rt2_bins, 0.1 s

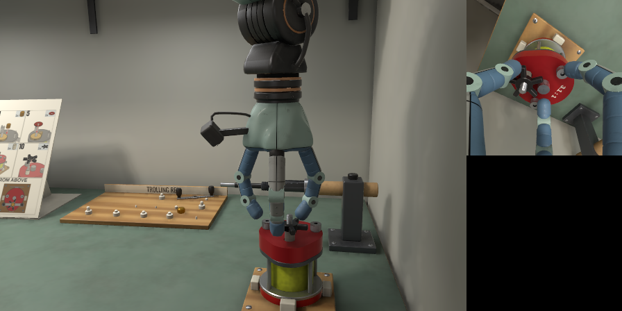R 428 -189 129, 0 0 -100, 94 34 0, 54, tips 0 -37 148, 29 17 147, -30 17 146. Base. Camera -31 -373 309, 86 47 -20, 47 -88 -3

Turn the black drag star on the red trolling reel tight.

0 130 129 127 128 128 128 184 128 128 128 128 128 128 128 128 128 128 128 128
